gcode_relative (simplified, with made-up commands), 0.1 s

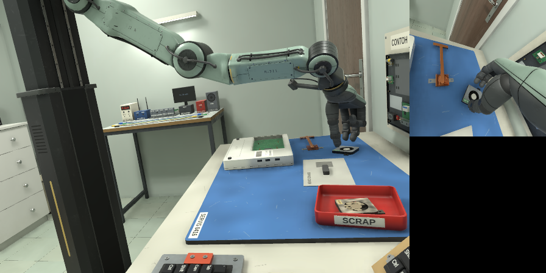R 788 105 48, -1 0 -100, 52 86 0, 50, tips 19 22 149, 31 90 150, 8 91 150, -14 48 80. Base. Camera 723 -813 273, -36 91 -19, 93 34 -14

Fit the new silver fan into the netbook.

G91 G1 X-0.1 Y-0.8 Z-4.4 A0.0 B0.0 C0.0 S49.7
